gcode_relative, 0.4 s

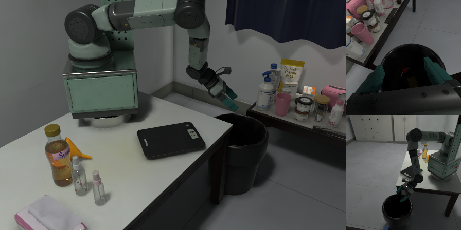R 1 539 435, 20 71 -68, 96 -27 0, 94. Camera 1146 102 1099, -84 13 -52, 15 99 -1

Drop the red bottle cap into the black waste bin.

G91 G1 X-6.1 Y-24.7 Z28.4
